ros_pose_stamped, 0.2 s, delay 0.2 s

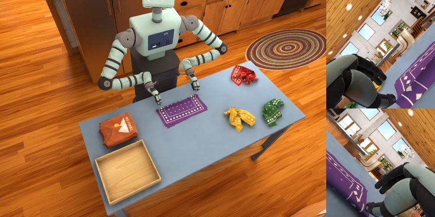R 395 -151 897, 62 2 -79, 79 2 62, 28, tips 13 19 105, 18 60 105, 4 60 105. L 391 140 897, 62 0 -78, -78 1 -62, 28, tips 13 -19 105, 18 -60 105, 4 -60 105. Base. Camera 1184 -519 2098, -50 26 -82, 42 91 3
right_pose: {position: {x: 0.3947, y: -0.1509, z: 0.8971}, orientation: {x: 0.659, y: 0.677, z: 0.235, w: 0.227}}
right_gripper: {position: 0.0282}
right_thumb: {thumb_x: 0.0131, thumb_y: 0.0190, thumb_z: 0.1046}
right_index: {index_x: 0.0178, index_y: 0.0601, index_z: 0.1052}
right_middle: {middle_x: 0.0037, middle_y: 0.0595, middle_z: 0.1054}
left_pose: {position: {x: 0.3909, y: 0.1404, z: 0.8966}, orientation: {x: -0.665, y: 0.671, z: -0.234, w: 0.233}}
left_gripper: {position: 0.0283}
left_thumb: {thumb_x: 0.0127, thumb_y: -0.0190, thumb_z: 0.1045}
left_index: {index_x: 0.0178, index_y: -0.0599, index_z: 0.1053}
left_middle: {middle_x: 0.0037, middle_y: -0.0599, middle_z: 0.1055}
base: {forward: 0.0000, left: 0.0000, turn_left: 0.000}

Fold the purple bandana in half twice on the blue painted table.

right_pose: {position: {x: 0.4013, y: -0.1509, z: 0.9192}, orientation: {x: 0.666, y: 0.695, z: 0.195, w: 0.185}}
right_gripper: {position: 0.0276}
right_thumb: {thumb_x: 0.0130, thumb_y: 0.0201, thumb_z: 0.1046}
right_index: {index_x: 0.0178, index_y: 0.0591, index_z: 0.1052}
right_middle: {middle_x: 0.0037, middle_y: 0.0585, middle_z: 0.1054}
left_pose: {position: {x: 0.3968, y: 0.1436, z: 0.9194}, orientation: {x: -0.660, y: 0.701, z: -0.198, w: 0.186}}
left_thumb: {thumb_x: 0.0125, thumb_y: -0.0187, thumb_z: 0.1044}
left_index: {index_x: 0.0179, index_y: -0.0595, index_z: 0.1048}
left_middle: {middle_x: 0.0037, middle_y: -0.0603, middle_z: 0.1058}
base: {forward: 0.0000, left: -0.0001, turn_left: 0.000}
